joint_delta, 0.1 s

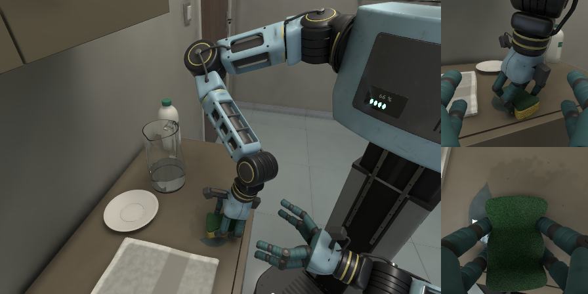R joints 71 49 -116 122 -138 78 32, 352 -210 23, 21 -23 -95, -56 -83 7, 42, tips 19 -28 131, 19 30 131, -19 31 132, -19 -29 131. L joints 28 40 -92 107 -126 -24 -113, 312 -81 117, 35 -94 1, -94 -35 1, 110, tips 19 63 131, 19 -63 131, -19 -63 131, -19 63 131. Torso joints 766. Camera 606 106 582, -48 -64 -60, -80 59 1

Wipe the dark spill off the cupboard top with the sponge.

R507448532422548487462486t500503500i500495500m500494499r500503500 L501500500500500500501500t500500500i500500500m500500500r500501499
